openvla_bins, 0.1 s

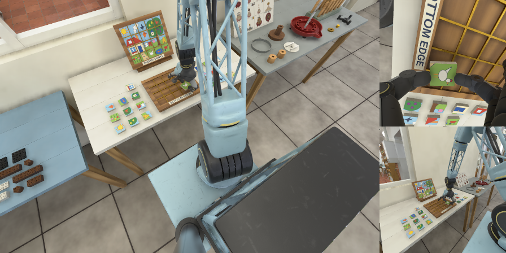R -22 -249 973, -2 33 94, -72 -66 22, 39, tips 0 -33 158, 30 113 166, 0 30 160, -30 112 166. Camera 803, 0 -46 -89

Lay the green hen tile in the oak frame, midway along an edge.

118 135 125 129 134 139 42 128 128 128 128 128 128 128 128 128 128 128 128
